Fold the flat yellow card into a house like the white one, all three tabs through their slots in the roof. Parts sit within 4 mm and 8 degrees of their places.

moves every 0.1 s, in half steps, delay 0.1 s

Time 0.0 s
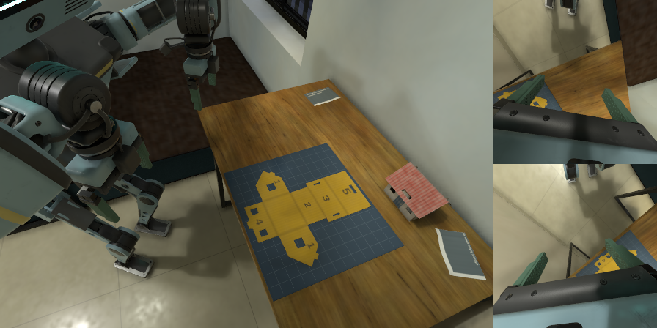C552 R445607316499600500526500597110e406565251 L469621407500600500526500597110e460578483

hold
R500496500 L500496500
R500488500e508506499 L500488500e504506499
R500476500e513506500 L500476500e507504495
R500466500e511494500 L500468500e505494496
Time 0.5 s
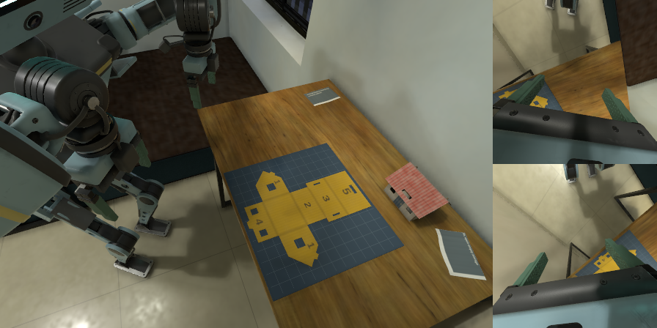C552 R445605316500600500526500597110e407565251 L469619407500600500526500597110e460578483

R498458501e507484502 L498458501e502484495
R498450501499500498500e508480505 L500448500499500498500e504480492
R500450500e506476504 L500450500e502476493
R500456500e501470504 L500456500e501470496
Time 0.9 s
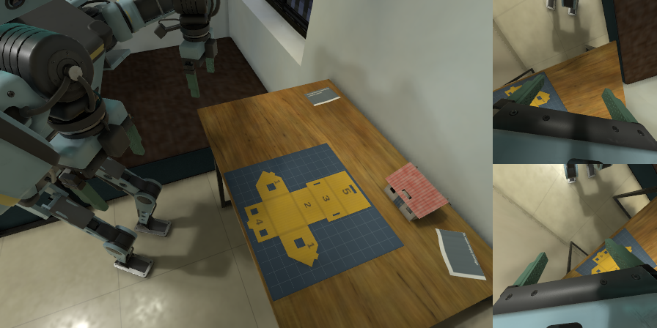C552 R445593316501600499526501597110e409561252 L469608407501600500526500597110e461574481

R500460500e501470504 L500460500e499470496
R500458500e501468504 L500460500e499468496
R500454500e499464504 L500454500e497464497
R500452500e498462505 L500452500e497462497
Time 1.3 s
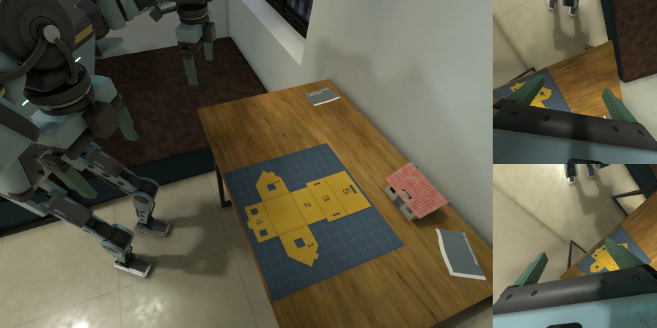C552 R444584316500600499526501597110e409553253 L469598407501600500526500597110e460567480

R500460500e497466503 L500460500e495466498
R498460501499500498500e495466504 L498458501e494464496
R498458501e495464504 L500458500501500497500e493462498
R498454501e493462505 L500456500e490462497
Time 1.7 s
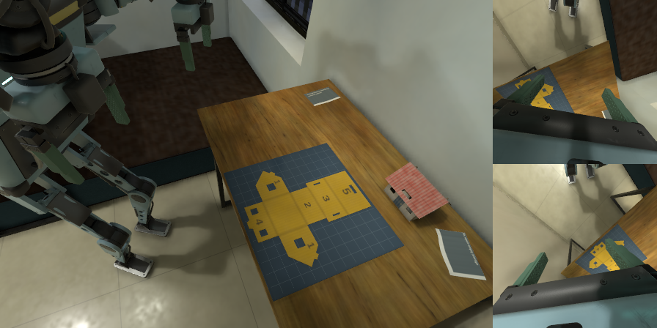C552 R444575316501600499526501597110e409547253 L468589407501600500526500597110e459561480

R500452500e492458507 L498452501e489458498
R500454500e489458506 L498454501e487458500
R500462500e488462507 L501462502e485462501
R500462500e488464509 L500462500e485462499
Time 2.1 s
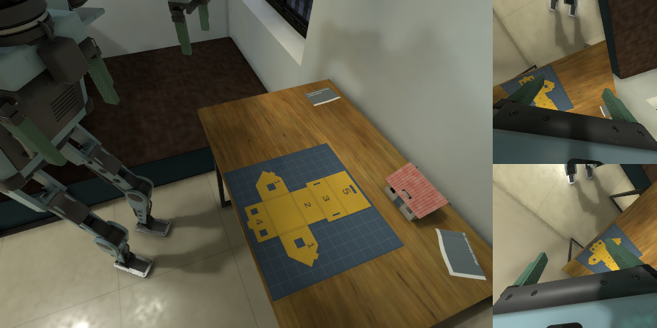C552 R444564316501600499526501597110e406537255 L468579407502600500526500597110e456550479

R500460500e487464511 L500460500e484462497
R500468500e487470511 L500468500e483470495
R502476499501500502500e485476512 L500476500501500502500e482476496
R504488499e487488511 L502488499e482486496
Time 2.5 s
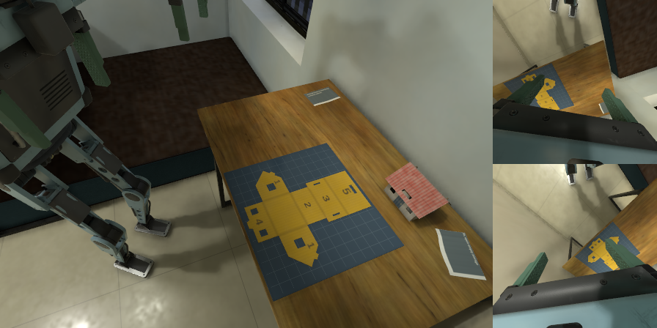C552 R444557316501600499526501597110e403530258 L468571407501600500526500597110e453542478

R504502499501500502500e496504508 L503502501501500504500e492502495
R503508501501500502500 L502508499e501510496
hold
hold
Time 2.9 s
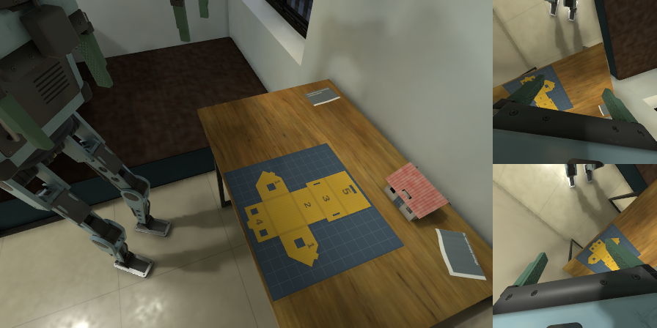C552 R445558316499600500526501597110e403531259 L469573407499600501526500597110e452543477

hold
R503500508506490500500e497496499 L496502495496508499500e498492505
R509508518512480498500e492490496 L495508487492520503500e495484508
R516514532521466494500e491490493 L492514477486534503500e493482511
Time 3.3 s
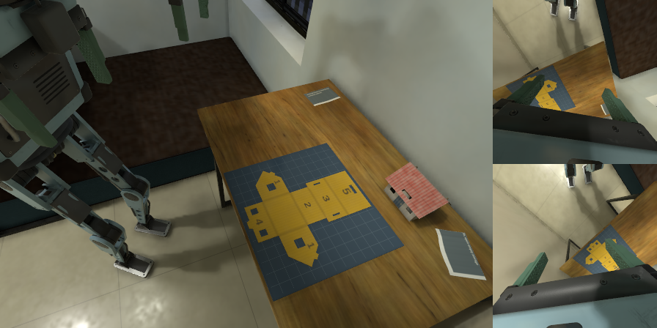C552 R446559318499600504519496598110e402530258 L468573405498600498532502595110e451542478

R520516544531452491500e495510493 L488520466482548502495e496498508
R527524552537440485500e502542493 L482532457477560502500e499522504
R533528556542434474500e502560493 L483534453471566498495
R539532554541436466500e499568492 L483538453470566494500
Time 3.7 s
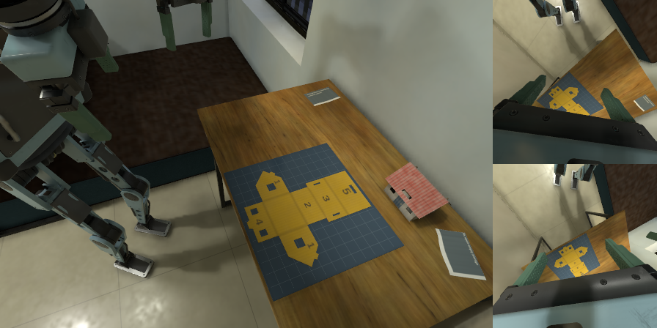C552 R450563327502596527481474595110e402533257 L465578398494599485564515576102e451543479

R539532550539440460500e497570492 L484538455470566487497
R542532546534446454500e494570494 L484538457469566484500
R543534542532452446497e488572496 L487538458469564479500
R545536537527456439500e484570497 L489538459471560472500
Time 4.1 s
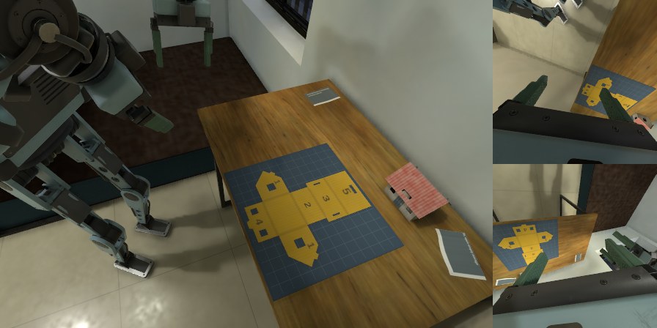C552 R461571339514580559430466563107e401552256 L461588387491593464595519525099e450553481

R550540533520462433500 L489542459471560468495
R553544528514468427500 L491544458472560463500
R556546525507474421500 L494544460472558459500
R559550521498482413500 L495546462474556452500
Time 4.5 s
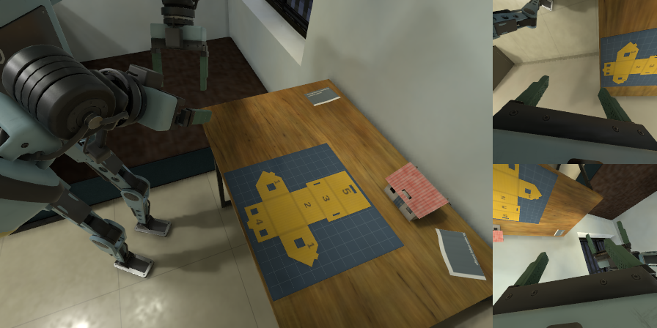C552 R472581345534559573408505539107e397568257 L459598378495585448598493480094e447562482

R559552517490490408500 L495548462476554445495
R557552511484496408500 L495546462478550440500
R552550509478502410500 L495546462481548437500
R541544507474510418500 L495546463484546433500
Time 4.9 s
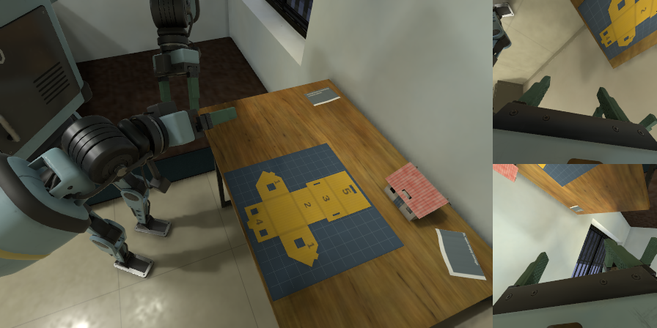C552 R484592348563533570432566530107e392583260 L458608369508574433570449451089e444571483

R530540502474514429497e466592546 L495544463488542432495
R524538496472518440500 L494542466493538432500
R519542489470524451500 L494538470497532433500
R517548481466530465500 L495536474502526435500
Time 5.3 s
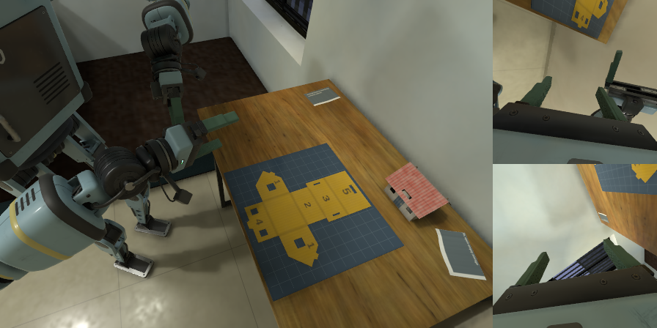C552 R489600348580514559469593520104e386598268 L457616362520563425526423442084e442577481

R514558474461536480500 L494536477505520438500
R512566464458544500500 L494536479511514441500
R509572454458548519500 L497536480517508441500
R501572449462548535500 L498536484523502441500
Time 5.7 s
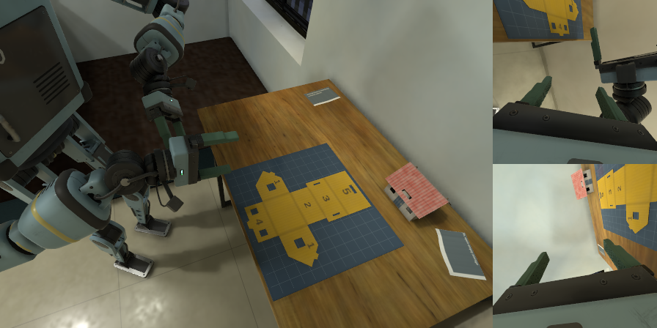C552 R492615340594523525477597494104e375617290 L455625357539554425477427436084e437590475

R491570446468546546500e514514561 L497538486530496442500
R479564448475542556500e526502548 L498536488537486448500
R466560453485536563500e538492535 L497532492540478458500
R453554458494526570500e544486522 L493528498543472472500
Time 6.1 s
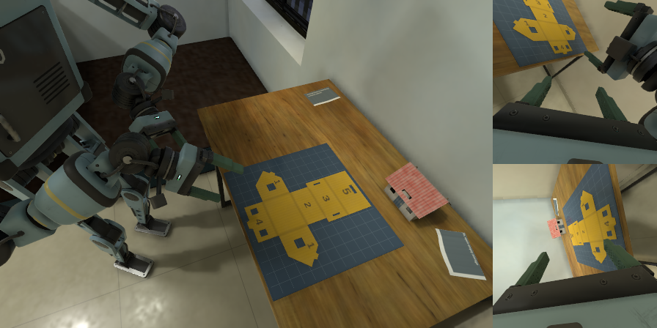C552 R488629329580559490440579489104e379618300 L455633354565551444461459418084e435601461

R440556464502518576500 L491528503545470484500
R436548470512508574500 L489524506543470495500
R436538476520502567500 L488520509538472505500
R448522487518498551500 L488514509529480509500
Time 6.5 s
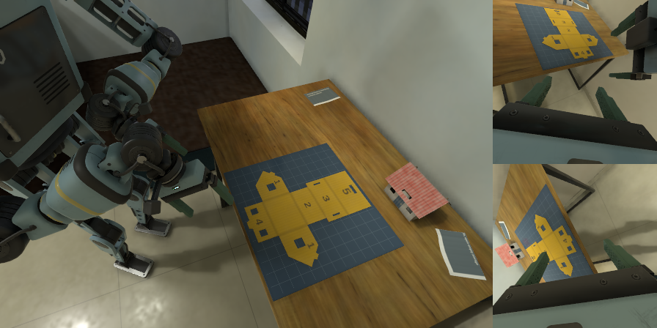C552 R475640322538592491408538498104e386615301 L452638355576560476478489403084e432607443

R466510495513496531500 L489508506517488507500
R483502500508496516500 L495504504508494504500
hold
hold
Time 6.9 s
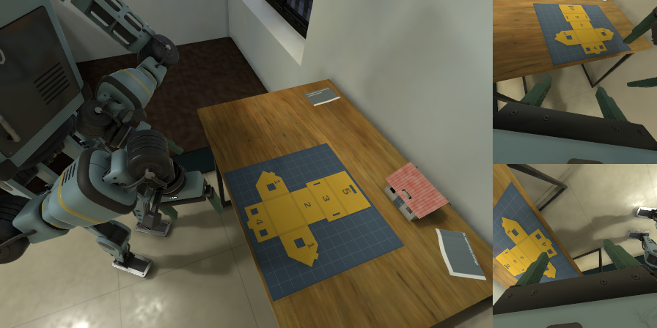C552 R470641321524597498403524498104e388614301 L451640356576564486484497401084e432608438

L500500500
hold
B503497503
B509492508
B516486514
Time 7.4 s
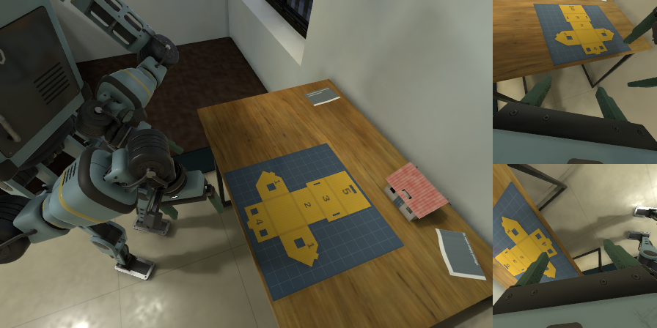C552 R471641322524597498403524497104e389614300 L452639356576564486484497401084e432608438

B522481519
B527476523
B532472527
B536469530
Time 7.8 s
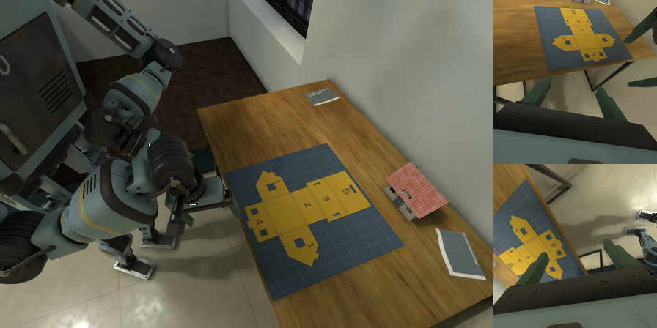C552 R484641317524597500403524490104e404614289 L462639349577564491492497400084e437608430

B538467533
B539466534
B540466534
B540467533
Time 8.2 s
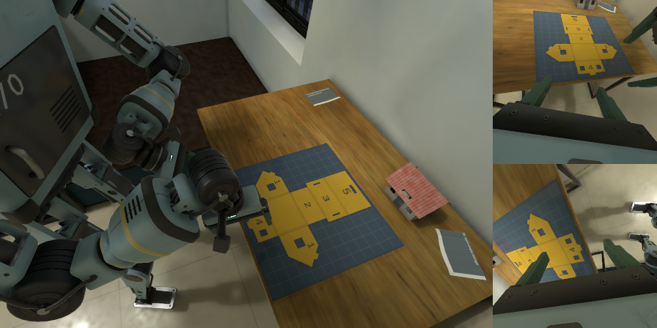C552 R503641311524597503405524481104e427614276 L478640342577564499502497400084e444608419

B538468532
B534470530
B530474527
B525478522
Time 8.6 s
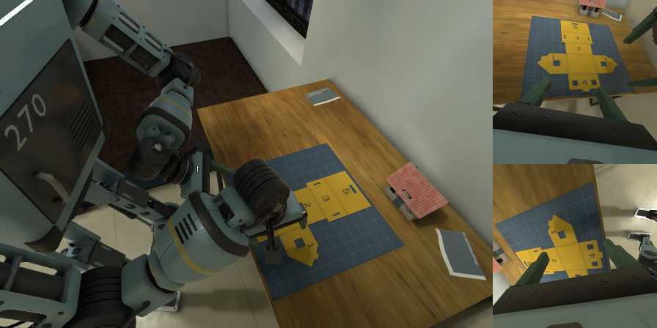C552 R521641308523597505407524472104e448614266 L493640336577564506511497401084e452608411

B520482517
B514487512
B508493507
L498498502500500500500
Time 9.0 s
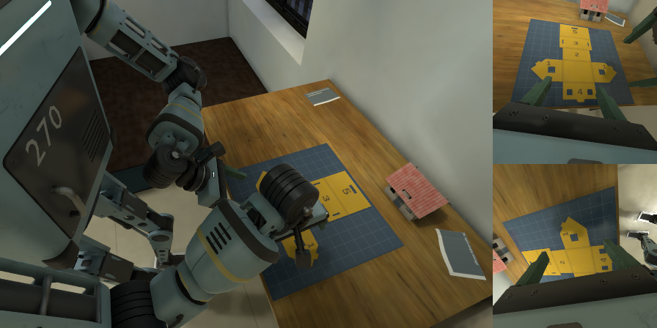C552 R529641307523597506408524468104e457614263 L500640334576564510515497401084e456608407

hold
hold
hold
hold
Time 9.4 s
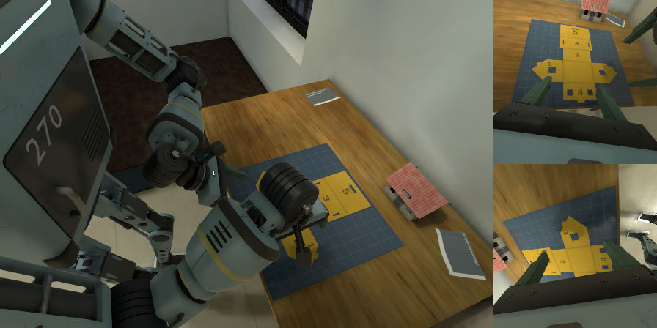C552 R529641308523597506408524468104e457614263 L500639335576564510515497401084e456608407

hold
hold
R508512502498500508500 L506514496500498500500
R518528501497498516500 L516528489502494500500
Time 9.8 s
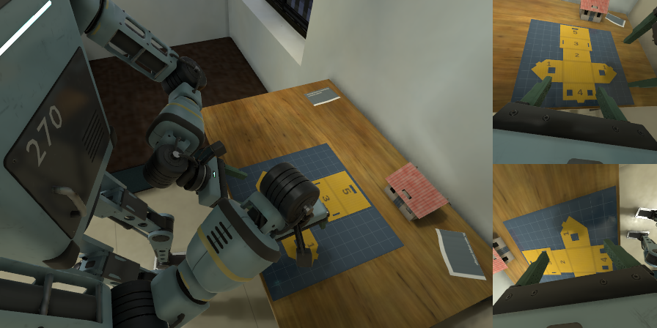C552 R529642308521598505408522468104e458613264 L500641334576564510516497401084e456608407

R528546503495498522500 L525546483504490502500
R534558505493498528495 L531556477504490502500
R528562505493496524500 L529562479502490500500
R516562503496498514493 L527562481500494500500
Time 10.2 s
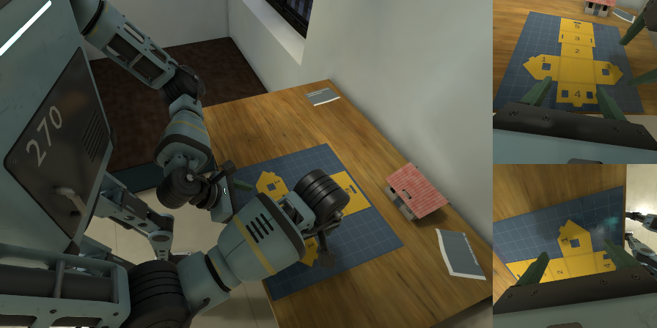C552 R536654309503600501406503466099e468606271 L507652330575564518523500403084e455610397

R506554500498500506500 L518552485500498500500
R502538500 L512534490
R500520500 L506518494500500500500
hold
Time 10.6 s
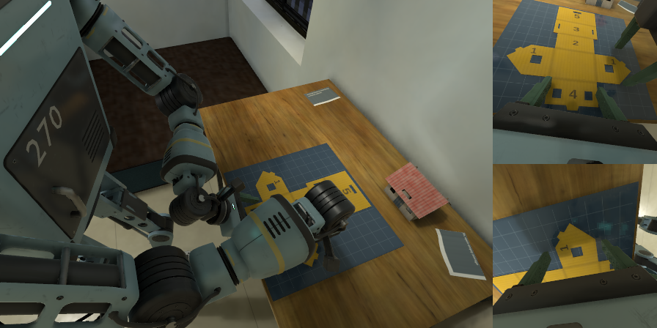C552 R537663309500600500406500466097e469605273 L510660328574564519525500403084e454611392

R500502500
hold
hold
R500510500 L500510500
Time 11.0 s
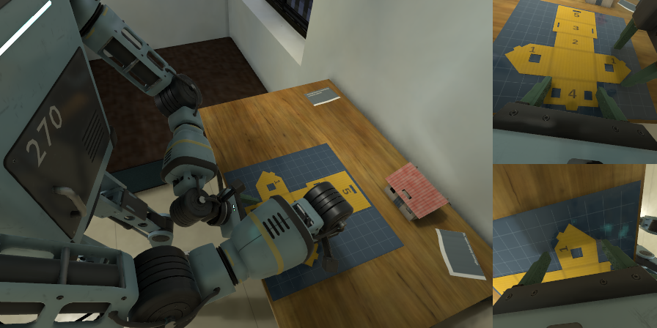C552 R537663309500600500406500466097e469605273 L510661327574564519524500403084e454611392

R500520500 L498518500
R500522500 L498520500
R500518500 L500516500
R500516500 L500514500
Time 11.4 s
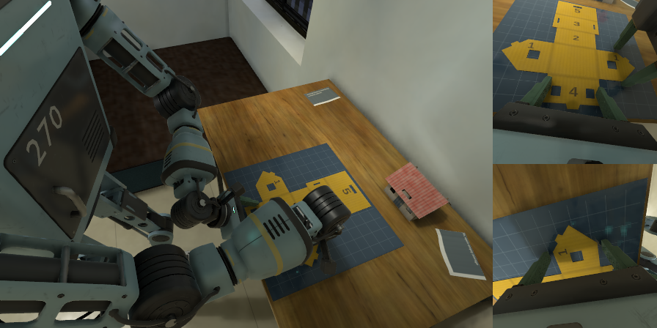C552 R537667309500600500406500466097e469605274 L510664327574564519525500403084e453612392

R500512500 L500512500
R500506500
hold
hold
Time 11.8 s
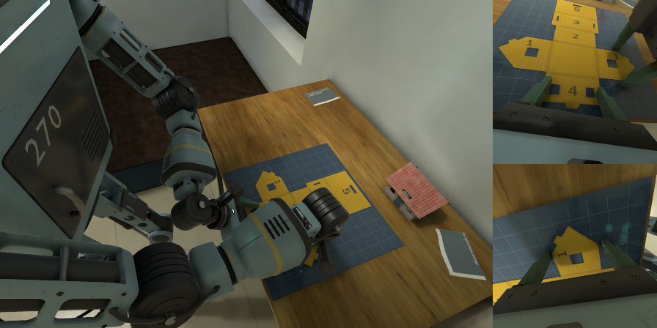C552 R537668309500600500406500465097e469604274 L510665327575564518524498403084e453612391

R500504500500500500497 L500512504
hold
R500502500502500500497 L500514504
hold
R502504500500500500497
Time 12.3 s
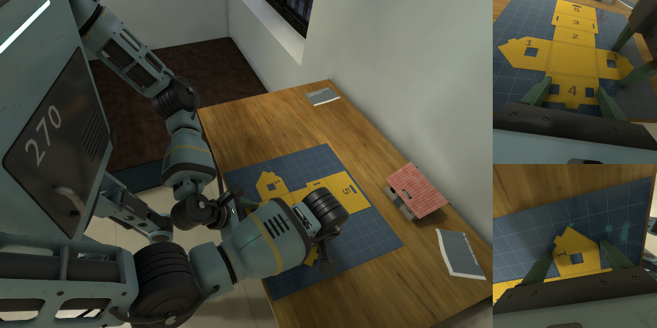C552 R536668309500600500406500465091e469605274 L510665327575563518524498403084e453612391

hold
R502502500500500500497
hold
R500502500502500500497
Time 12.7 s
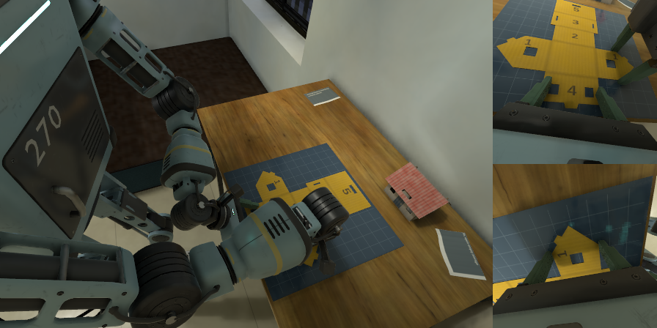C552 R537668309500600500406500465086e469604274 L510665327576563517524497403085e452612391

hold
hold
R500498500
R500494500
